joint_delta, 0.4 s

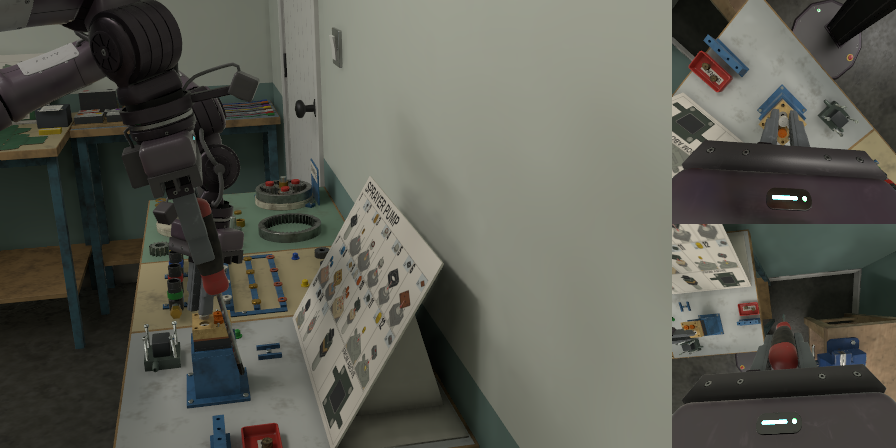R joints 155 45 -132 105 -82 33 -45, 484 -272 365, 21 0 -98, 7 -100 1, 29. L joints 112 25 -114 100 -65 28 31, 448 50 152, -16 -15 -97, -70 72 0, 14. Torso joints 730. Base. Camera 547 -1034 646, 9 94 -33, 99 -11 -3

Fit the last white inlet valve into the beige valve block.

R501500500501500500500471 L495499498499503494500497 B500500500
